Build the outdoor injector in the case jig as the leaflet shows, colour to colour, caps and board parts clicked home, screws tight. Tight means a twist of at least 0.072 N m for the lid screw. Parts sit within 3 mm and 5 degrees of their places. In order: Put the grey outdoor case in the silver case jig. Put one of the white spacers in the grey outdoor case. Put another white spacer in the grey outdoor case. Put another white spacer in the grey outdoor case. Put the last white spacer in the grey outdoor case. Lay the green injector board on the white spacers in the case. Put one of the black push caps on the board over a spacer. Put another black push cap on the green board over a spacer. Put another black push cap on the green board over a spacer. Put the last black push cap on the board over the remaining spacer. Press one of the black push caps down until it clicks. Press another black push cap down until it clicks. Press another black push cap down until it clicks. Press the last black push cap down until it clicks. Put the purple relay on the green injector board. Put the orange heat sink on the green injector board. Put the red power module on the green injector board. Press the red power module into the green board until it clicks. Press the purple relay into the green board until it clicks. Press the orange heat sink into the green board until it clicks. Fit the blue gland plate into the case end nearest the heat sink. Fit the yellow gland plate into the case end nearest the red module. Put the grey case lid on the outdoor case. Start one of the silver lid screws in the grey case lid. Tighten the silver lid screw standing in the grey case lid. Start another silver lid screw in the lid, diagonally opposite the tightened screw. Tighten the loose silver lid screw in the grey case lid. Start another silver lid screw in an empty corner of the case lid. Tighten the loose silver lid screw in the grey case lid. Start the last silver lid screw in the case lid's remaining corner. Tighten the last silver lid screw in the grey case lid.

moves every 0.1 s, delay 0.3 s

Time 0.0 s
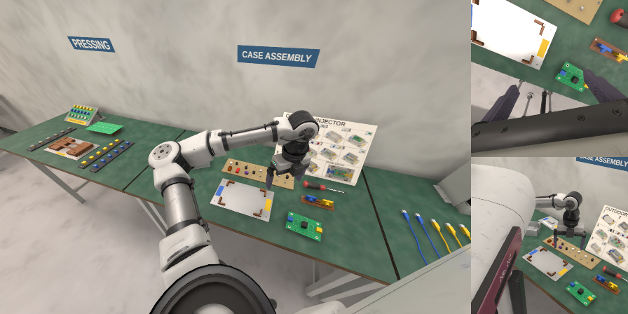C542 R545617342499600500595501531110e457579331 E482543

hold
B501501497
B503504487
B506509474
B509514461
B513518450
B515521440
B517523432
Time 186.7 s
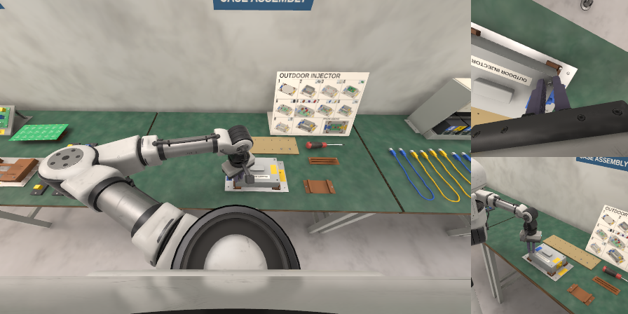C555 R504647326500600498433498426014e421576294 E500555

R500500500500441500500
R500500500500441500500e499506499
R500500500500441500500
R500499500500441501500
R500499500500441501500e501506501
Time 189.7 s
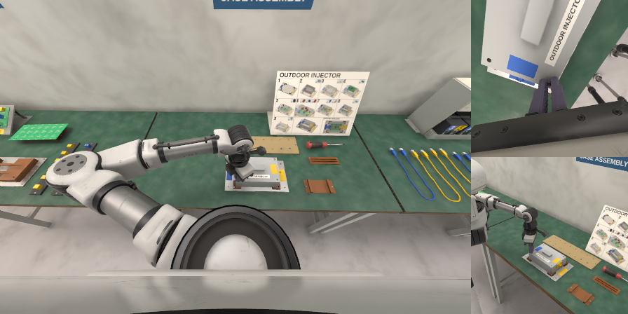C555 R504647326500600499538499408008e420580293 E500555

R500500500500559500500e500493501
R500500500500559500500
R500500500500559499500e501493500
R500500500500559499500
R500500500500559500500
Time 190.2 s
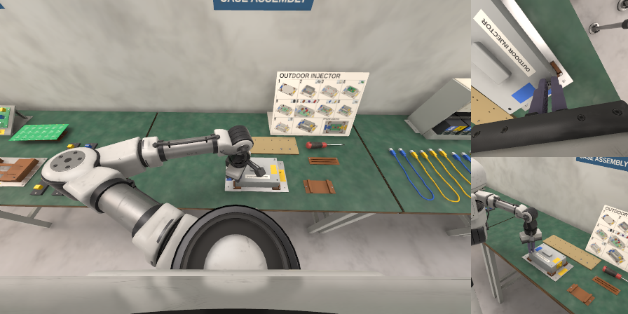C555 R504647326499600499439498421008e421576294 E500555

R500500500500559500500e500492501
R500500500500559499500
R500500500500559499500
R500500500500556500506
R500500500500540500500
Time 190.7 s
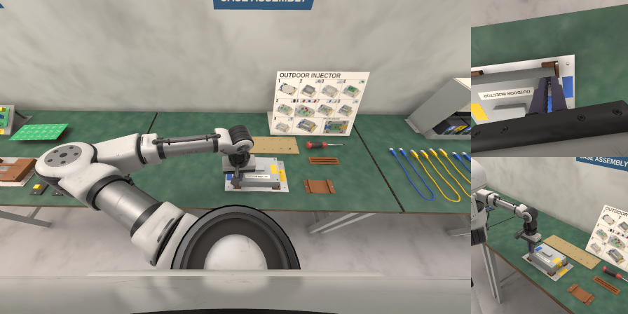C555 R504647325499600499401499513008e421573294 E500555

R500500500499522500500
hold
R500500500500502500500
hold
hold
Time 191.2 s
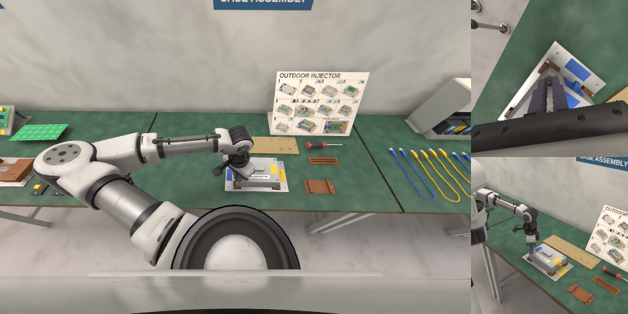C555 R504647325499600498426500567014e421572295 E500555

hold
hold
R500500500500477500500e500498500
R500500500500454500500
R500500500500442500500
R500500500500441500500e500504499
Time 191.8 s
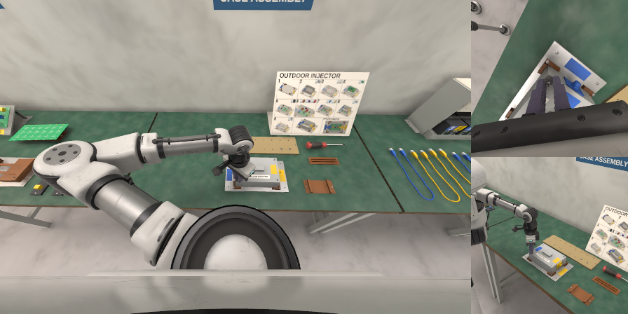C555 R504647325499600499419500559014e421572295 E500555

R500499500500441501500
R500499500500441501500
R500500500500441501500
R500501500500441501500
R500500500501441501500e500504500
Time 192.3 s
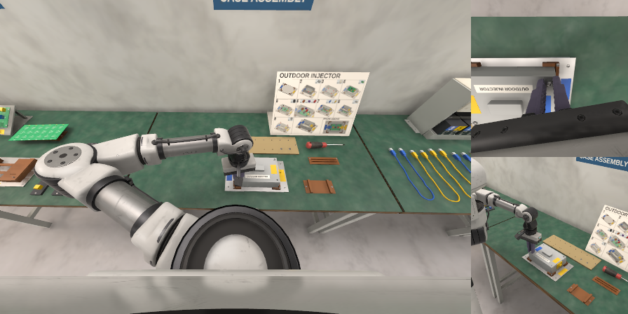C555 R504647325499600498408499460014e421575294 E500555

R500500500501441501500
R500500500500441500500
R500500500500441500500e498506498
R500500500500441500500
R500500500500441501500
